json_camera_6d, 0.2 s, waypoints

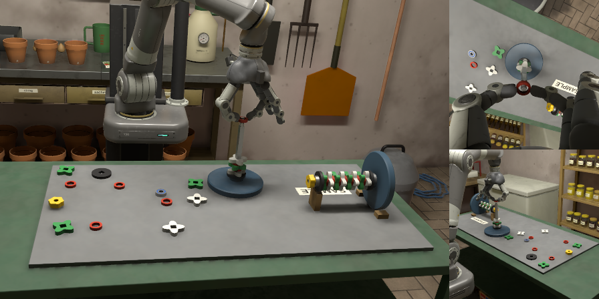R 50 -82 1387, -9 91 41, 87 -13 48, 23, tips 0 -25 157, 30 113 167, 0 21 160, -30 105 171. Base. Camera 713, 9 -91 -41
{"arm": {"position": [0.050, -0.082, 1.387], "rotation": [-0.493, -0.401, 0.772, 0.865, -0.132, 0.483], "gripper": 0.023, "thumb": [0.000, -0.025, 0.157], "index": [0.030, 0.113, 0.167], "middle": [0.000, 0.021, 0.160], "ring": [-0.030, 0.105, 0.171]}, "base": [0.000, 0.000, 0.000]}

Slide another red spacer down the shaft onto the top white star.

{"arm": {"position": [0.048, -0.068, 1.394], "rotation": [-0.493, -0.398, 0.774, 0.866, -0.132, 0.483], "gripper": 0.008, "thumb": [0.000, -0.023, 0.156], "index": [0.030, 0.112, 0.167], "middle": [0.000, 0.017, 0.157], "ring": [-0.030, 0.104, 0.171]}, "base": [0.000, 0.000, 0.000]}
